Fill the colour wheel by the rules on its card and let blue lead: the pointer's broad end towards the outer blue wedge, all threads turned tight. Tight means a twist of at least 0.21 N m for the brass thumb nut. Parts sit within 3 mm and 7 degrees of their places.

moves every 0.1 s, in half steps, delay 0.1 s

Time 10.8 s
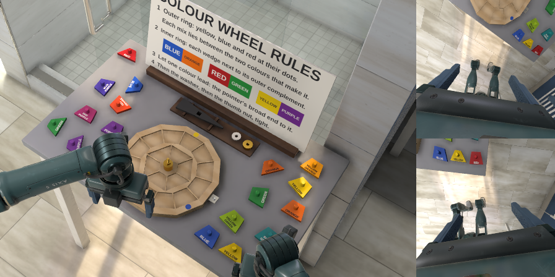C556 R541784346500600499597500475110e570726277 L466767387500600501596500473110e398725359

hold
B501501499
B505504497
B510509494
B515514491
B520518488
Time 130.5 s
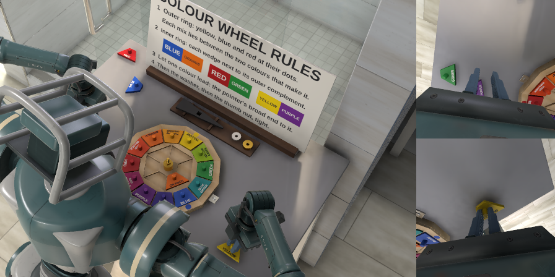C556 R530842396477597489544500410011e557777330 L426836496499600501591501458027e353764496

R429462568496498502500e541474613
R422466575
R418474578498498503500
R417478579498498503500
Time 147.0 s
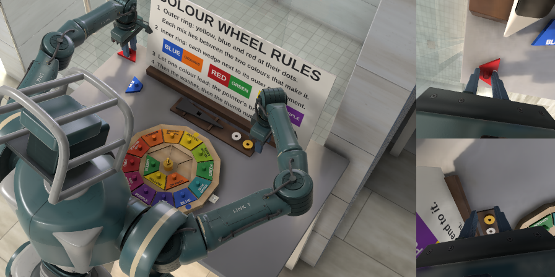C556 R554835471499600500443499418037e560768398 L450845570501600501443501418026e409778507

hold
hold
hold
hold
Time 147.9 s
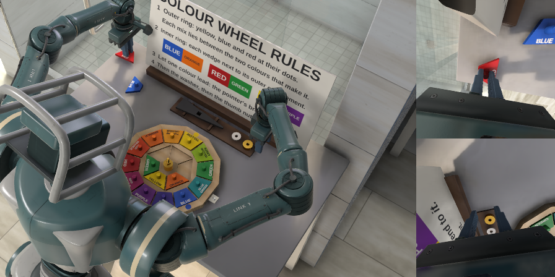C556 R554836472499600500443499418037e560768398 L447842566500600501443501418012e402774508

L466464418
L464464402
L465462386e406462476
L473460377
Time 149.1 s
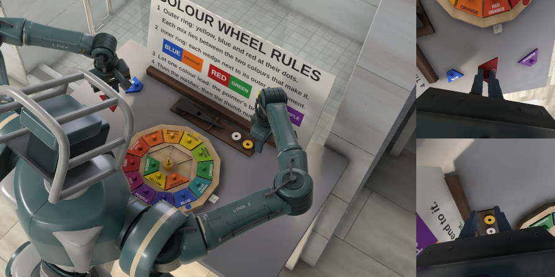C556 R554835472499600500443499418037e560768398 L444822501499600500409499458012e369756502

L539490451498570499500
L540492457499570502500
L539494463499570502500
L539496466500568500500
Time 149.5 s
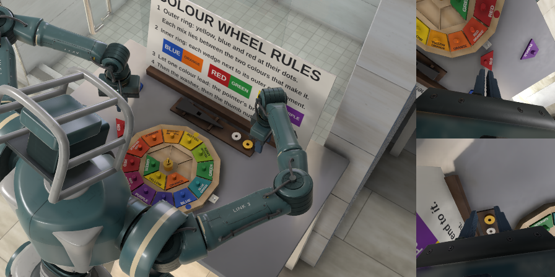C556 R554835472499600500443499418037e560768398 L453820491498600500400498508006e379753504

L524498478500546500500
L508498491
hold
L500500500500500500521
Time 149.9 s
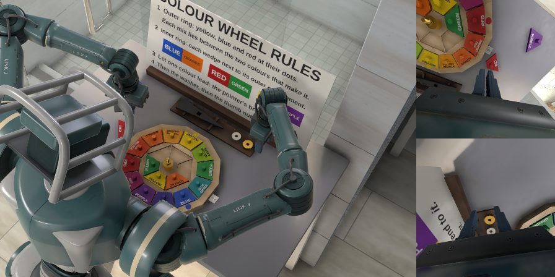C556 R554835472499600500443499418037e560768398 L457819487497600500406497535006e386753505

L497512505500498500500
L488528514501494498500
L481554521499488497500
L479576525501486496500
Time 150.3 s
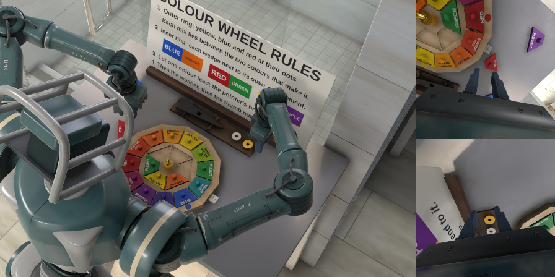C556 R554835472499600500443499418037e560768398 L455824489498600501405498532027e385754505

L481578521499490497500
L488562511501494498500
L495538504
hold
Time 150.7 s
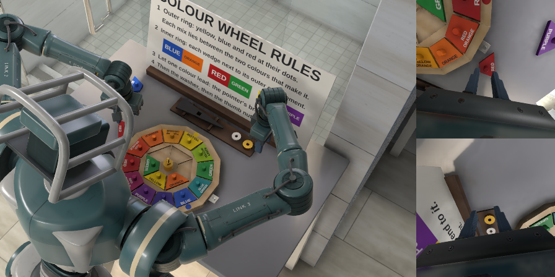C556 R554835472499600500443499418037e560768398 L452838492500600501403500526027e381762507

hold
hold
L500520500
L500538500
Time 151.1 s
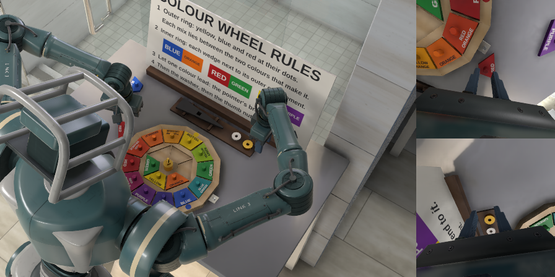C556 R554835472499600500443499418037e560768398 L452839492500600501403500526027e381763507

L502536501e509510504
L500522500
L500510500
hold
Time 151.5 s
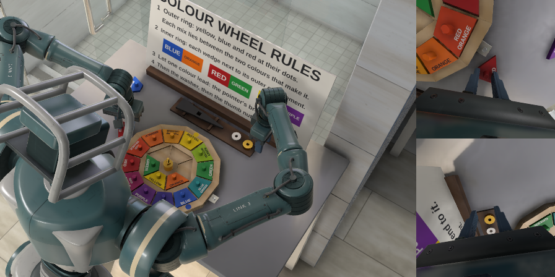C556 R554835472499600500443499418037e560767398 L452845492500600501403500526027e383765507

L498506499498500499481
hold
hold
hold
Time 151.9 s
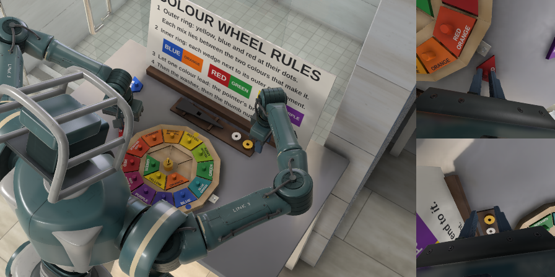C556 R554835472499600500443499418037e560767398 L452845492500600501403500526013e383765507

L501506498500500500500
hold
L501506498500500500496
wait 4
L506486494500510500500
L511468490500522500500
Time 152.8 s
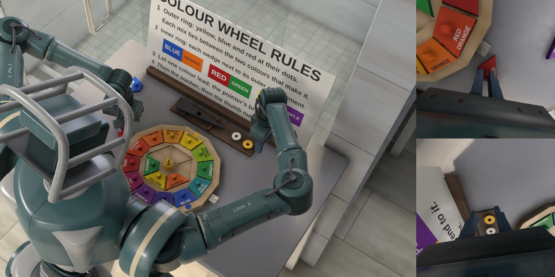C556 R554835472499600500443499418037e560767398 L452845492500600501403500526012e383765507

L520456484500540500500
L525458480499554502500
L530462477499562502500
L531468475499564502500e537480498
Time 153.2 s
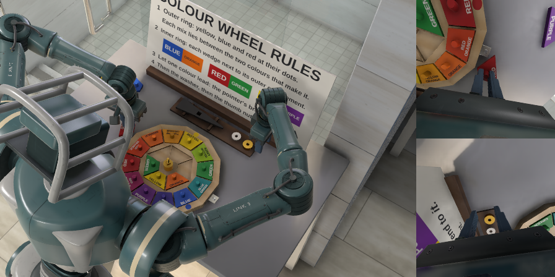C556 R554835472499600500443499418037e560767398 L456838489500600501414499551012e386762507

L531472475502566501500e540482498
L533476476502568501500e540486498
L533478476500568500500e537492498
L531480475500568500500e538494496
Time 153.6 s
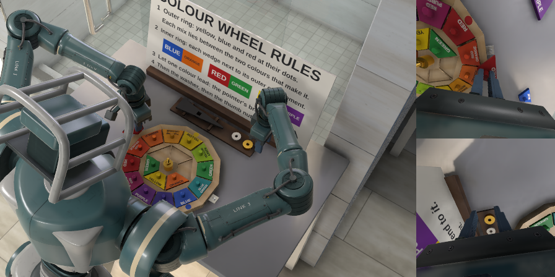C556 R554835472499600500443499418037e560768398 L463831484499600502448498585012e394758507

L531482475502566501500e539490495
L531484475502566501500
L534486474500566500500
L532488473501568498500
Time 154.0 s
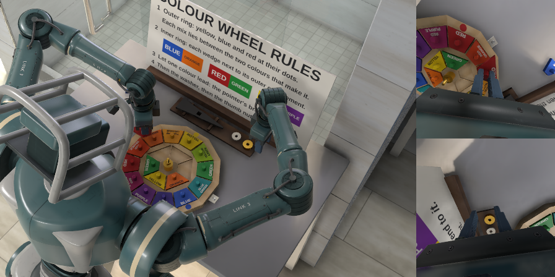C556 R554836472499600500443499418037e560768398 L469827478499600503496497600012e403757506

L531490475503568499500
L531490475503568499500
L534492474501568498500
L533494476501566498500
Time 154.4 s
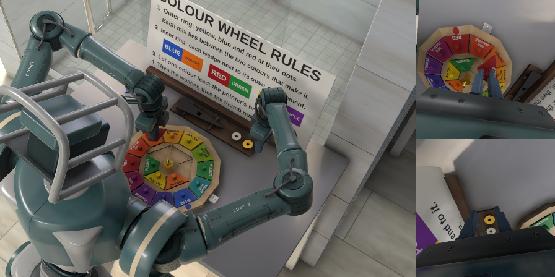C556 R554835472499600500443499418037e560768398 L476825473501600505545495589012e410757505

L534494474501568498500e535498490
L534496474503568499500
L534498474501566498500
L532502473501568498500
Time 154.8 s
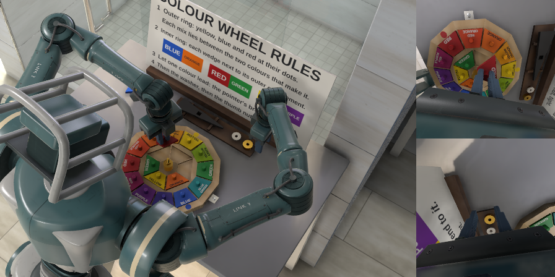C556 R554835472499600500443499418037e560768398 L483824467503600505582494557012e418757503

L532504473502568497500
L532508473502568497500
L534512474501568498500
L532520473501566498500
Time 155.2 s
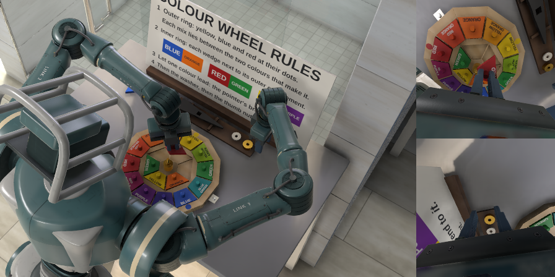C556 R554835472499600500443499418037e560768398 L490825461507600504599493510012e424760501

L529534474499562497500
L526548479499556497500
L516554487499536497500
L506550494501514498500
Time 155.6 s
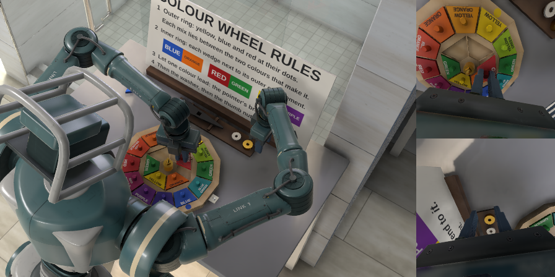C556 R554835472499600500443499418037e560768398 L497832456509600500593492465012e431766499

L501530498500504500500
hold
L500500500
hold
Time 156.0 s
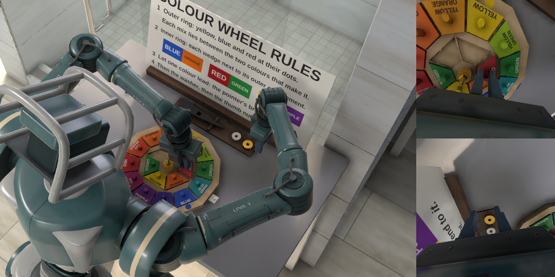C556 R554835472499600500443499418037e560768398 L498838455509600499591491459012e432770499

L499502502
L501506503
L502512501502500501500
L500512500
L497510501
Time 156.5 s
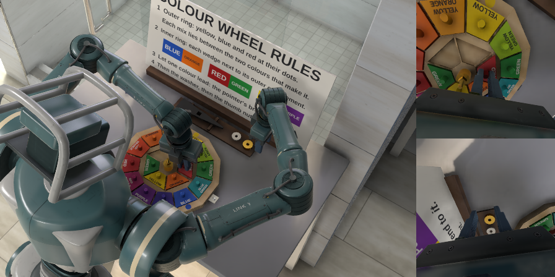C556 R554835472499600500443499418037e560768398 L498840456509600500591492459012e433770498

L493504500
L487504501
L492504502500500507500
L497504501501500513500
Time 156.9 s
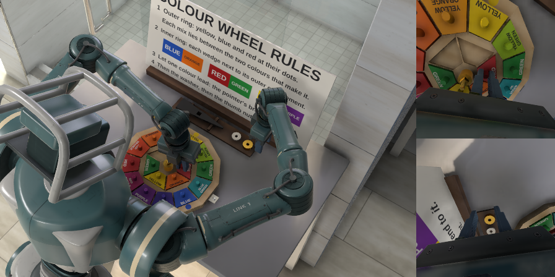C556 R554835472499600500443499418037e560768398 L497841456509600500591492458012e432771499

L500508500500498514500
L500508500501500510500
L500508500501500506500
hold
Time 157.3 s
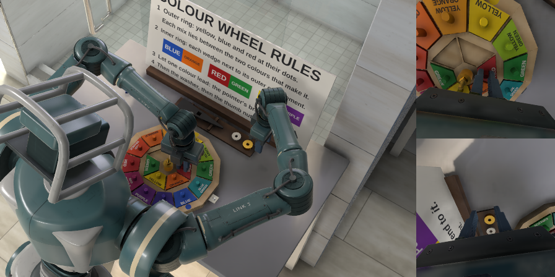C556 R554835472499600500443499418037e560768398 L497841456501600501591500459012e435771497

L500506500
hold
L500500500
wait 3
L500500500500500500515
hold
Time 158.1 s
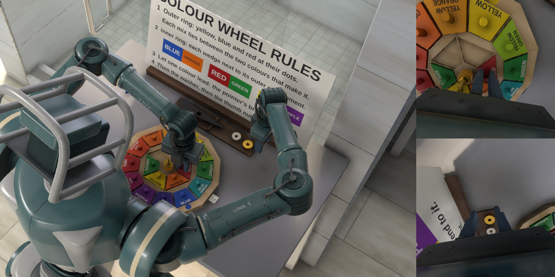C556 R554835472499600500443499418037e560768398 L497841456500600501591500459012e436771497

hold
hold
hold
L500484500
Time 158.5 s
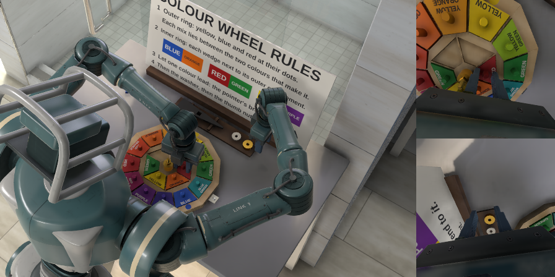C556 R554835472499600500443499418037e560768398 L497841456500600501591500459027e436771497

L499466504
L488450526500496500500
L474446555500492500500
L459456583500490500500
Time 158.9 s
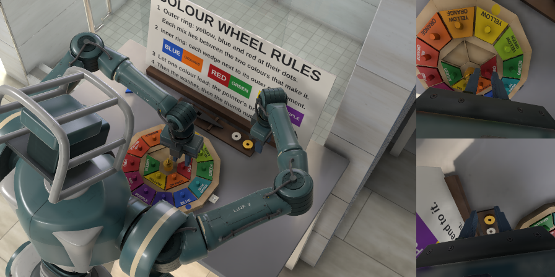C556 R554835472499600500443499418037e560768398 L495834459500600501592500461027e433768498

L451472600500488500500
L447488606499488502500
L447496606499488502500
L446504608502486501500
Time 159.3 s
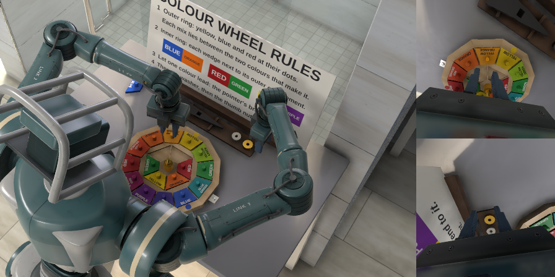C556 R554835472499600500443499418037e560768398 L485828480500600500595500468027e416765505

L446508608502486501500
L447512606502486501500e432502508
L447514606500488500500
L447516606500488500500
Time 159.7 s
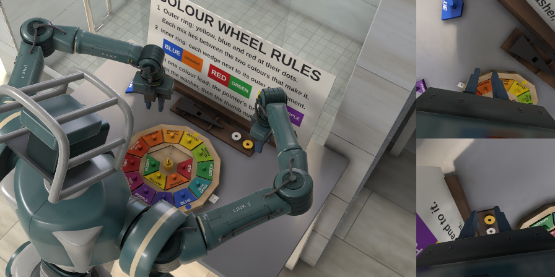C556 R554836472499600500443499418037e560768398 L473830503500600500598500478027e400766508

L447520606502486501500
L450524599502488501500
L455528590502488501500
L464528572502490501500
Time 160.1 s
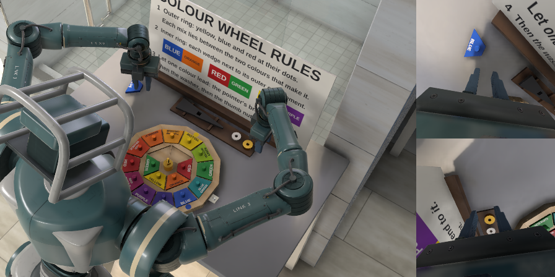C556 R554835472499600500443499418037e560768398 L462834525500600500599500487027e390769509

L474526550
L488516526500498500500
hold
L500502500
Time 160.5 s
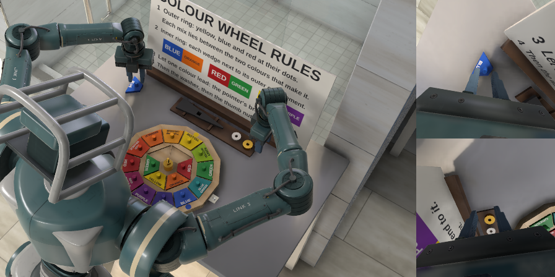C556 R554835472499600500443499418037e560768398 L458839535499600500600501491027e388772509

hold
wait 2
L497520498
L495540497
L497538498
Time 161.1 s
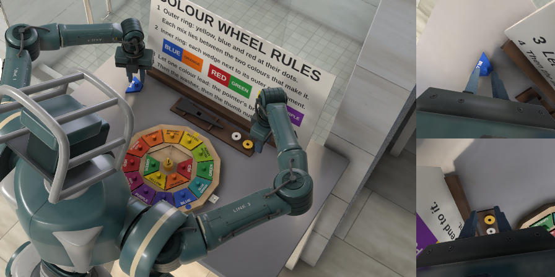C556 R554835472499600500443499418037e560768398 L458840534499600500600501491027e388773509

L500522500
L500510500
hold
L500510500500500500481
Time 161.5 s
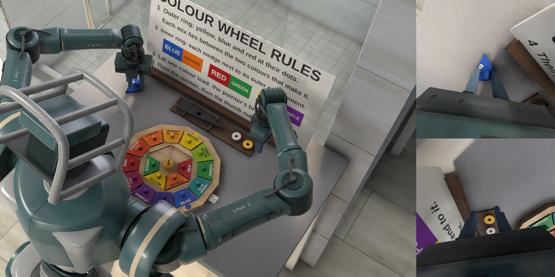C556 R554835471499600500443499418037e560768398 L457845534500600501600500491026e388775509

hold
hold
hold
hold
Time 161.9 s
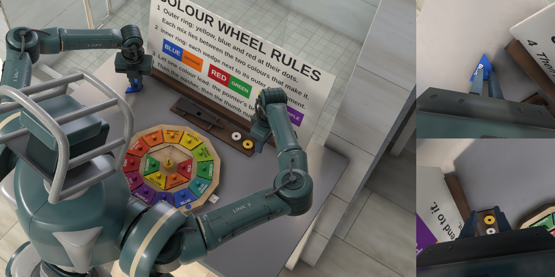C556 R554835471499600500443499418037e560768398 L457845534500600501600500491012e388775509

hold
hold
L498510499499500502504
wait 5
L503490488499504502500
L510472471501510503500e503476499
L522456441502520501500
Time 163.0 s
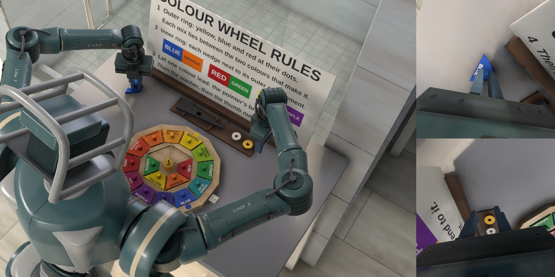C556 R554836472499600500443499418037e560768398 L458844532499600500599501489012e388775509

L531454413501528503500
L538462395501534503500
L541470386502538504500
L542476382502538504500
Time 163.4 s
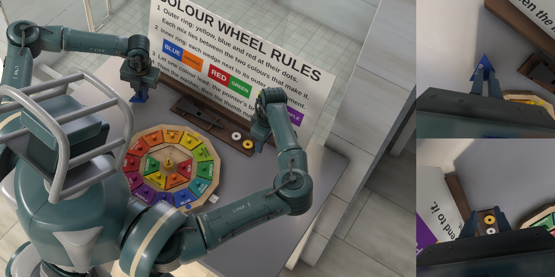C556 R554835472499600500443499418037e560768398 L464835513498600502595503468012e390769509

L543482380502538504500
L543490380501540503500
L545496381502540501500
L542506389502536501500e582490484
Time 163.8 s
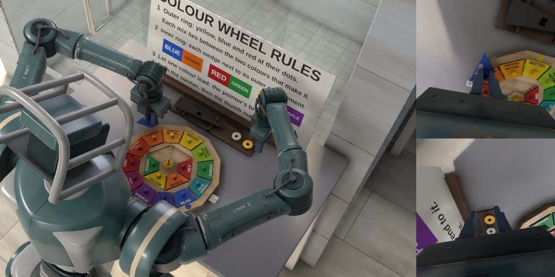C556 R554835472499600500443499418037e560768398 L473832488496600506582506442012e402767508

L537518400503532502500e581498482
L526528428502524501500e560510485
L515532455500514500500
L505520482500506500500
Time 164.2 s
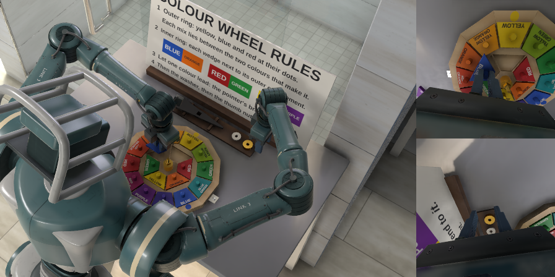C556 R554836472499600500443499418037e560768398 L480836469496600509568509427012e419766504

L502508494
hold
hold
L499506502
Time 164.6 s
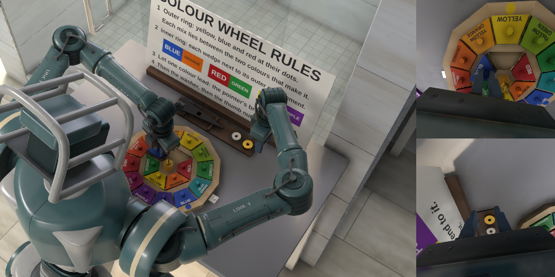C556 R554835472499600500443499418037e560768398 L480838468496600509566509426012e421768504

L500514500500502500500
L498514499
L499510497
L503504492
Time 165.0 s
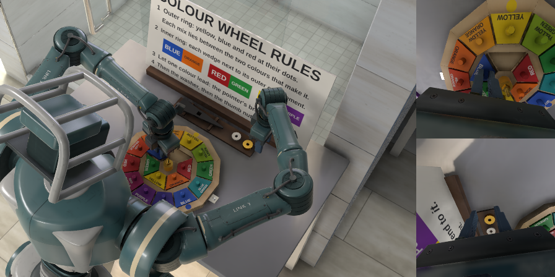C556 R554835472499600500443499418037e560768398 L480840468497600509566509425012e421769504

L505504489
L504504493495500497500
L501506498490500493500
L497506501489500495500
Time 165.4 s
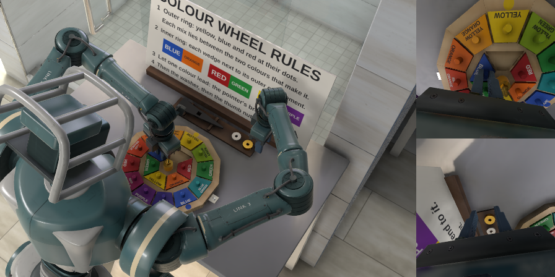C556 R554836472499600500443499418037e560768398 L481841466498600507566507425012e422770504

L498508503491500496500
hold
hold
hold
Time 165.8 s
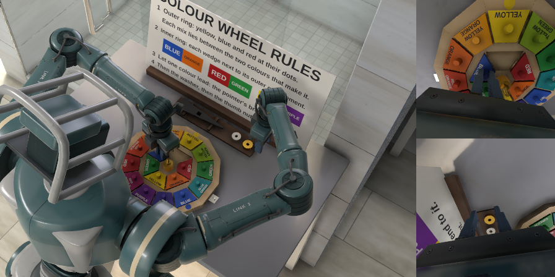C556 R554835472499600500443499418037e560768398 L481841467501600501566501425012e418772505

L500500500500500500500
hold
hold
hold
L500500500500500500515
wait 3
